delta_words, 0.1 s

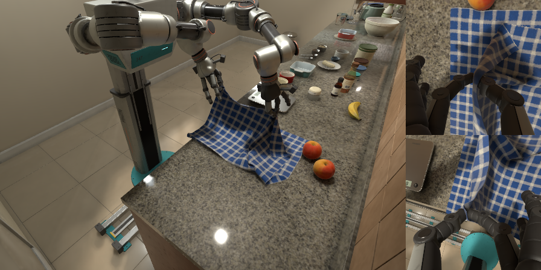R 71 465 841, 53 85 -5, -31 14 -94, 0, tips 0 -18 144, 23 77 145, 0 -3 145, -23 77 145. L 289 519 733, 32 95 -4, -62 17 -77, 0, tips 0 8 144, 23 -78 145, 0 -3 147, -23 -78 145. Base. Camera 1569, 0 65 76, 100 0 0

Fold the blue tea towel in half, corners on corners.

R left 2 near 1 tipaway 0t500511496i500500500m500480487r500501500 L left 1 near 1 tipaway 0t500468479i500499500m500546459r500500500 B500500500
